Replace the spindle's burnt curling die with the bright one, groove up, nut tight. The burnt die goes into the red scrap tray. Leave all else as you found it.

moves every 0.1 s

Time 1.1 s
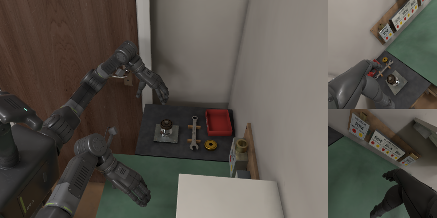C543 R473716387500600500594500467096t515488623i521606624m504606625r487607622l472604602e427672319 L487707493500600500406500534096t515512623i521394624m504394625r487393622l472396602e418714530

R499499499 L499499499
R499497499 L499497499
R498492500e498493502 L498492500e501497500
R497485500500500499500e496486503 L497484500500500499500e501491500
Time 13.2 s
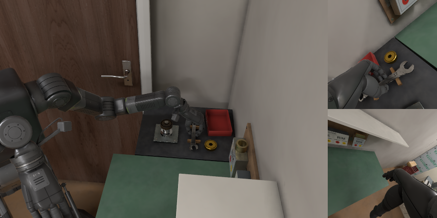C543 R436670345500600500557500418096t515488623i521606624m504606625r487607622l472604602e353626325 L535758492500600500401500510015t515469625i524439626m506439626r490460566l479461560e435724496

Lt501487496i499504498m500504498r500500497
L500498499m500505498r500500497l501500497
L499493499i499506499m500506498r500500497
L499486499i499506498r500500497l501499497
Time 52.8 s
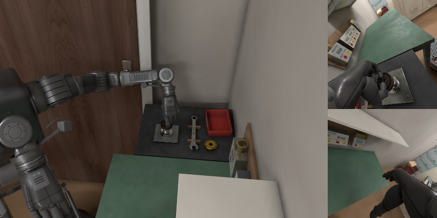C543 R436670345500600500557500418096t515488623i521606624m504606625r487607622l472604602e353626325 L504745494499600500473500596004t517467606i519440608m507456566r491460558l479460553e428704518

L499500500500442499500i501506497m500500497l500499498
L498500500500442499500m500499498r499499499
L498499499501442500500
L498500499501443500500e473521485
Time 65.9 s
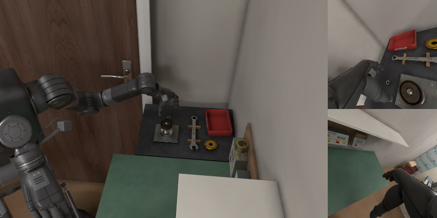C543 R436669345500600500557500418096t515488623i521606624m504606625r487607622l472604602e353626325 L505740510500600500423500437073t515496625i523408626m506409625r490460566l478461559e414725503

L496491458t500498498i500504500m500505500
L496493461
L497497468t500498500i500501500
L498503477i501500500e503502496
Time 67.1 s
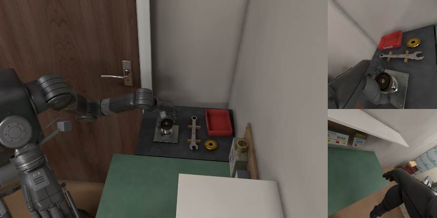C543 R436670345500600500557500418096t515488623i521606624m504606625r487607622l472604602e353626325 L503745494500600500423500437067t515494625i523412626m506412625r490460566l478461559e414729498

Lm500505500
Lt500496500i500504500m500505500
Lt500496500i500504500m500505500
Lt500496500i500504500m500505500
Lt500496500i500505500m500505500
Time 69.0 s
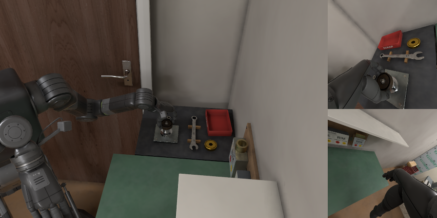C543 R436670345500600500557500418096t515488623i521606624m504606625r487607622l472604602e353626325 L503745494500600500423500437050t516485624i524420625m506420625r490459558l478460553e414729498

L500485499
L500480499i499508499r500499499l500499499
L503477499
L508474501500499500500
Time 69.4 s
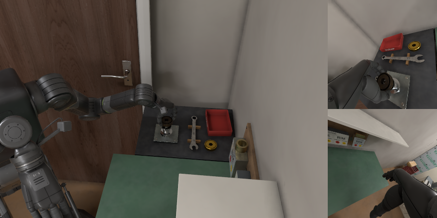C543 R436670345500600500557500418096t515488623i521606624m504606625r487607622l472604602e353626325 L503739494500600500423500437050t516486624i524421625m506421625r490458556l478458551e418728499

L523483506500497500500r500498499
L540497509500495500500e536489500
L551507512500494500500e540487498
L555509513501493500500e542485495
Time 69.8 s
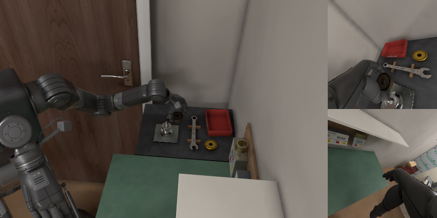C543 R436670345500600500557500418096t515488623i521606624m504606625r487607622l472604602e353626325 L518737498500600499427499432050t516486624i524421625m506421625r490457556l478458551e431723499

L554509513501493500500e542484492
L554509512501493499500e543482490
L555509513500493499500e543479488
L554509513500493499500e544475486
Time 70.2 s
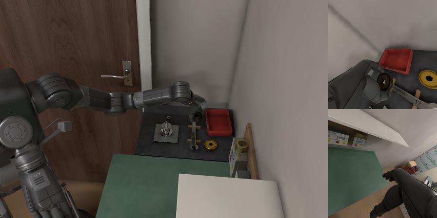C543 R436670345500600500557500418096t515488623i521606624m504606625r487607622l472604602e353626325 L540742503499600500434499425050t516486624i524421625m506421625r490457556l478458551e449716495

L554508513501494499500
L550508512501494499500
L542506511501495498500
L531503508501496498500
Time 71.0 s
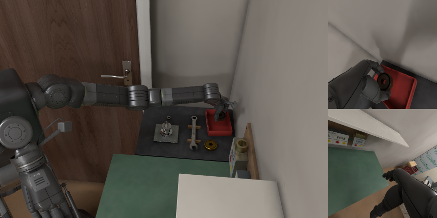C543 R436670345500600500557500418096t515488623i521606624m504606625r487607622l472604602e352626325 L566747510499600500442499419050t516486624i524421625m506421625r490457556l478458551e472698483

hold
hold
hold
L497497499
hold
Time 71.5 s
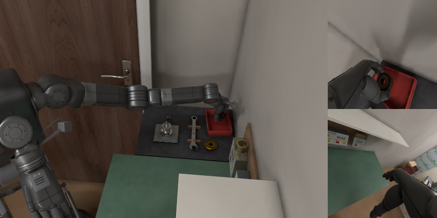C543 R436670345499600500557500418096t515488623i521606624m504606625r487607622l472604602e353626325 L566747510500600500442500419050t516486624i524421625m506421625r490457556l478458551e472698483

L497497500
hold
hold
L498498499
L498502500
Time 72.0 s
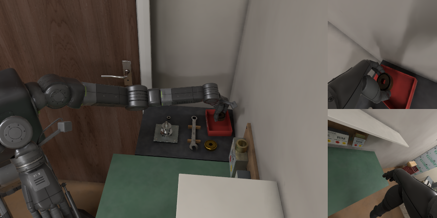C543 R436670345500600500557500418096t515488623i521606624m504606625r487607622l472604602e353626325 L566747510500600500442500419050t516486624i524421625m506421625r490457556l478458551e471699484

L497508501t500485498i500507500m499508499
L497515501
L497519501
L498518500
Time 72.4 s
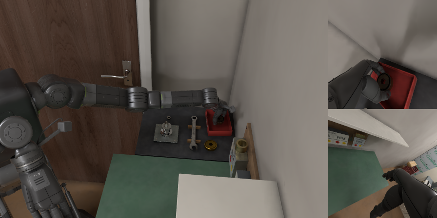C543 R436670345500600500557500418096t515488623i521606624m504606625r487607622l472604602e353626325 L565755510499600500442500419050t515486624i524421626m506421626r490457556l478458551e472700482

L498515500
L498510499
L498506499t501489499i500505500m500506499
L498501499t500496500i500502500m500502500
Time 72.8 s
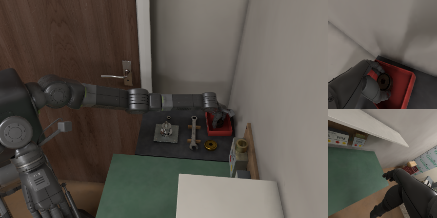C543 R436670345500600500557500418096t515488623i521606624m504606625r487607622l472604602e353626325 L566759510500600500442500419050t515486624i524421626m506421626r490457556l478458551e472700480

Lt500501500i500499500m500499500
Lt500501500i500499500m500499500
Lt500501500i500498500m500498500
Lt500502500i500497500m500497500
Lt500505500i500494500m500494500r500501501l500501501
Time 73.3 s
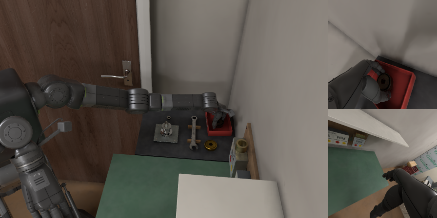C543 R436670345500600500557500418096t515488623i521606624m504606625r487607622l472604602e353626325 L566759510500600500442500419056t515489625i524418626m506418626r490457556l478458551e472700480

Lt500505500m500494500r500501502l500500503
Lr500502506l500501504
Lr500501504l501502506
Lr500501507
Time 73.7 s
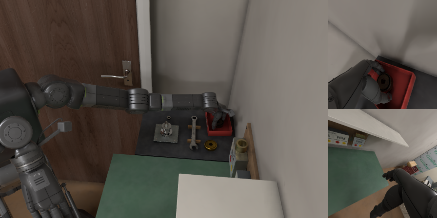C543 R436670345500600500557500418096t515488623i521606624m504606625r487607622l472604602e353626325 L566759510500600500442500419065t515493625i524413626m506413626r490459561l478460556e472700480

Lr500501505l500500502
Lr500501503l500500502
Lr500500502
Lm501500500l501501502
hold
L498496499
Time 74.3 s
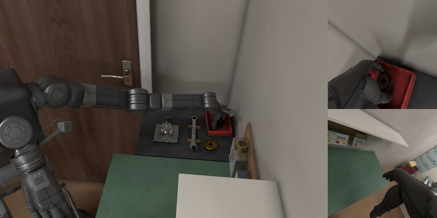C543 R436670345500600500557500418096t515488623i521606624m504606625r487607622l472604602e353626325 L566759510500600500442500419065t515493625i524413626m506413626r490460566l479461559e472700480

L498490499
L498481500
L498471500
L495471492500501500500t500501500i499499500m500499500
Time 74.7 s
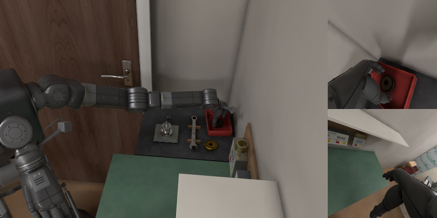C543 R436670345499600500557500418096t515488623i521606624m504606625r487607622l472604602e353626325 L566755510500600500442500419065t515493625i524413626m507413626r490459566l479461560e471700483

L490478477500503500500
L485489462500506500500
L481495452500507500500
L480500448500508500500
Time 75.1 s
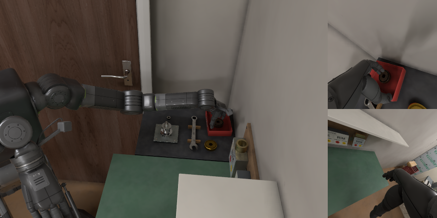C543 R436670345499600500557500418096t515488623i521606624m504606625r487607622l472604602e353626325 L561747497500600500436500423066t515494625i523413626m507412626r490459566l479461560e465707485

L480504446500508500500e487519495
L482508451499507501500
L486512461499505501500
L491512475499503500500
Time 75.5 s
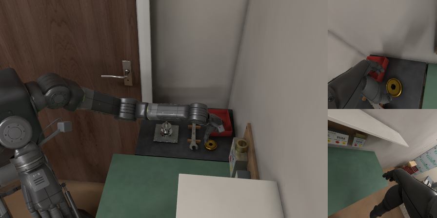C543 R436670345500600500557500418096t515488623i521606624m504606625r487607622l472604602e353625325 L553751478500600500429500429066t515494625i523413626m507412626r490459566l479461560e460715482

L495506489
L498500497500501500500
hold
hold
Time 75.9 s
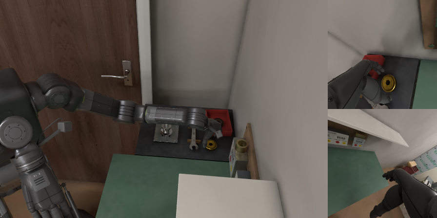C543 R436670345500600500557500418096t515488623i521606624m504606625r487607622l472604602e353625325 L552752475500600500428500430066t515494625i523413626m507412626r490459566l479461560e459716482

L499499500
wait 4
L500499500
hold
hold
hold
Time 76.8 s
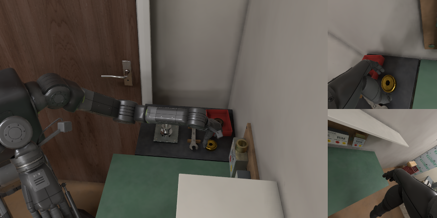C543 R436670345500600500557500418096t515488623i521606624m504606625r487607622l472604602e353625325 L553753475500600500428500430066t515494625i523413626m507412626r490459566l479461560e460716482

L499504500
L499509500
L499513500
L499513500
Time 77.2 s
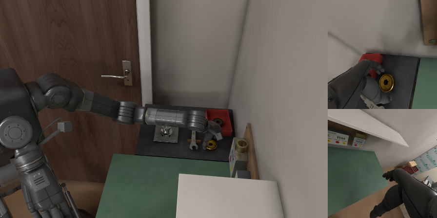C543 R436670345500600500557500418096t515488623i521606624m504606625r487607622l472604602e353625325 L553757475500600500428500430066t515494625i523413626m507412626r490459566l479461560e459717481

L499512500
L499510500
hold
hold
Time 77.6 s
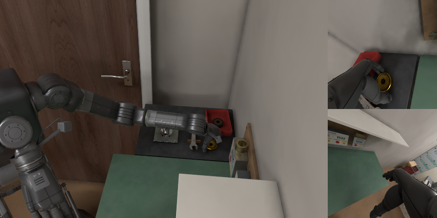C543 R436670345500600500557500418096t515488623i521606624m504606625r487607622l472604602e353625325 L553760475500600500428500430066t515494625i523413626m507412626r490459566l479461560e458718480

hold
Lt500496500i500503500m500505500
hold
Lt500496500
Lt500496500i500503500m500505500
Lt500496500m500505500
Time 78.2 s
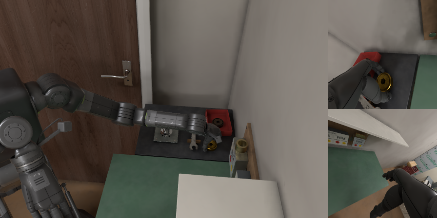C543 R436670345500600500557500418096t515488623i521606624m504606625r487607622l472604602e353625325 L553760475500600500428500430058t515490625i523416626m507417626r490459566l479461560e458718480

Li500504500m500505500
Lt500496500i500504500m500505500
Lt500501500i500504500m500501500
Li500505500
Lt500495499i500502499m500503499l500500499
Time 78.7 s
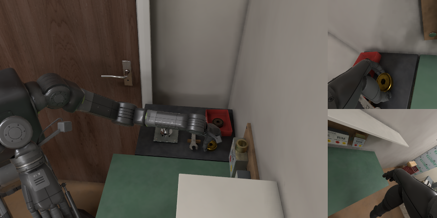C543 R436670345500600500557500418096t515488623i521606624m504606625r487607622l472604602e353625325 L553760476500600500428500430053t515489625i523421626m507420626r490459566l479461560e458718480

Lt500488499i500503499m500506499r500500497l500500498
Lt501483498i500505499m500507498l501500497
Lt501485498
L499499500t501485498i499507499m500509498r500500497l501499497
hold
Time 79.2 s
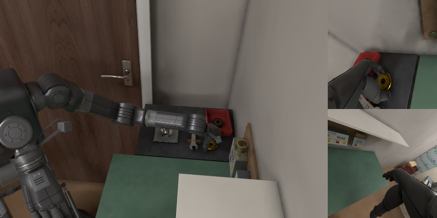C543 R436670345500600500557500418096t515488623i521606624m504606625r487607622l472604602e353625325 L553761475500600500428500430050t515486624i524421625m507421625r491460563l479461556e458718480

Lr500500497l500500498
Lr499500497l500500498
L499498499
L499494499r500499497l500499498
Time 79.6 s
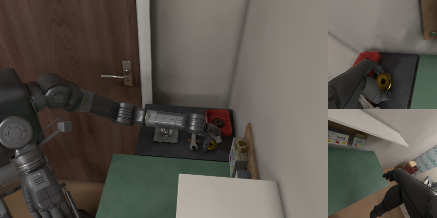C543 R436670345500600500557500418096t515488623i521606624m504606625r487607622l472604602e353625325 L553761475500600500428500430050t515486624i523421625m507421625r490460559l479460554e458718480

L498488500
L496478502
L491469503r499499498l500499499
L483461506
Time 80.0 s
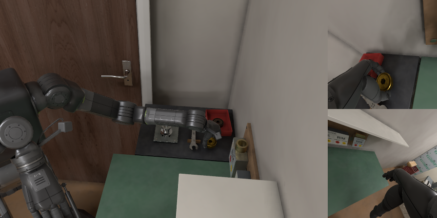C543 R436670345499600500557500418096t515488623i521606624m504606625r487607622l472604602e353625325 L551754476500600500428500430050t515486624i523421625m507421625r490459557l479459552e458717482

L474458509500501500500
L467464511e483501523
L462472513500502500500
L457483515
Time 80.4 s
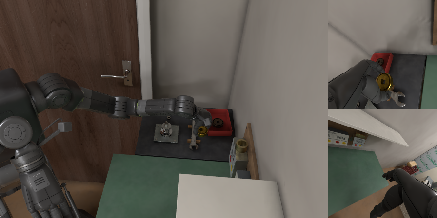C543 R436670345499600500557500418096t515488623i521606624m504606625r487607622l472604602e353626325 L539740480501600500427500431050t515486624i523421625m507421625r490458556l478458552e451718491

L453491517500502501500
L451497518500502501500
L450497518
L450496517500502500500e455509514
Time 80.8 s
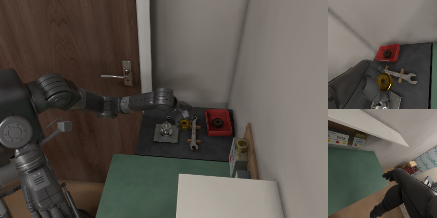C543 R436670345499600500557500418096t515488623i521606624m504606625r487607622l472604602e353626325 L520738488500600500426500433050t515486624i523421625m507421625r490458556l478458552e435724497

L452494517e457505513
L461494514500501501500
L472495509500501501500
L486496504
